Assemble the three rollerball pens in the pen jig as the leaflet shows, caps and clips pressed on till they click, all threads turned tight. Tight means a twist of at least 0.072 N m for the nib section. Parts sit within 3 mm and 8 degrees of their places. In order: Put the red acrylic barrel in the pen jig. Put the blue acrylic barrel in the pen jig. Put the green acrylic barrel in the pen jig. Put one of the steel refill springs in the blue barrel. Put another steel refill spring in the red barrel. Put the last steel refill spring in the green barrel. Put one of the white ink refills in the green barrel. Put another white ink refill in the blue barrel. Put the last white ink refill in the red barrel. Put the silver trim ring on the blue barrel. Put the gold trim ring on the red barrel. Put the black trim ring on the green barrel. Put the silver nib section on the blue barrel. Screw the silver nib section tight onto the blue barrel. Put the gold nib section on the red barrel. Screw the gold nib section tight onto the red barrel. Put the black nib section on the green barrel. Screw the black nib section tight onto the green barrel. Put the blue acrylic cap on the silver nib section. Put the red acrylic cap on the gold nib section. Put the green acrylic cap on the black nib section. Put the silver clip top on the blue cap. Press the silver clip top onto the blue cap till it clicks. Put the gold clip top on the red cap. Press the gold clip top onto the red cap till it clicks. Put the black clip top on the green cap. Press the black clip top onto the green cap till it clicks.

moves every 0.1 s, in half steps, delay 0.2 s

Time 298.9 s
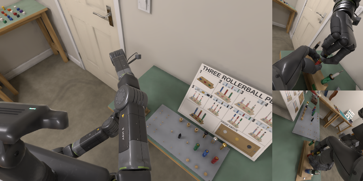C552 R483691395500600499548499412007t514534625i524556626m506556625r490543556l478542551e485628343 L482700395580531552555500416009t515465624i524441625m506440625r490457556l478458551e391711317

R499498498501386502500t500495500i500507500m500505500r500498504l501498504e590484489
R497498499501384502500t501496499m500504500r500499503l500499503e592494485
R497496499501382502500t501499499i500503499r500498506l501498506
R499496498502384499500t500501500r500499503
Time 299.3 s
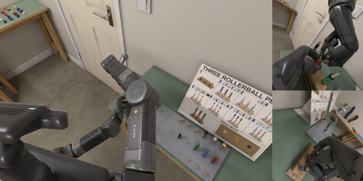C552 R483691395500600499590499456014t514531625i524560626m506560625r490543556l478541551e498622342 L482701395580531552555500416009t515465624i524441625m506440625r490457556l478458551e391711317

R498496497500382500500l500500503
R501498497500382500500r500500502l500500502
R501498497501382502500
R501500497501386502500r500500502l501500502e587484450
